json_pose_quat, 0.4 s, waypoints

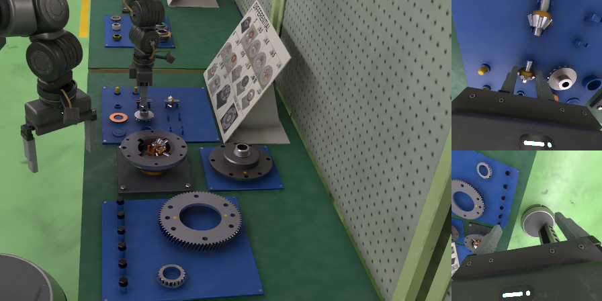R 420 -360 312, 0 0 -100, -73 -69 0, 110. L 469 388 32, 0 0 -100, 20 -98 0, 35. Base. Camera 707 -1318 987, 2 83 -55, 100 3 9
{"right": {"position": [0.420, -0.360, 0.312], "rotation": [0.000, -0.919, 0.395, -0.001], "gripper": 0.110}, "left": {"position": [0.469, 0.388, 0.032], "rotation": [0.000, -0.995, -0.099, 0.001], "gripper": 0.035}, "base": [0.000, 0.000, 0.000]}

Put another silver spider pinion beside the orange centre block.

{"right": {"rotation": [0.000, -0.921, 0.390, 0.002]}, "left": {"position": [0.469, 0.388, 0.048], "rotation": [0.000, -0.995, -0.102, 0.001], "gripper": 0.031}, "base": [0.001, 0.000, 0.000]}
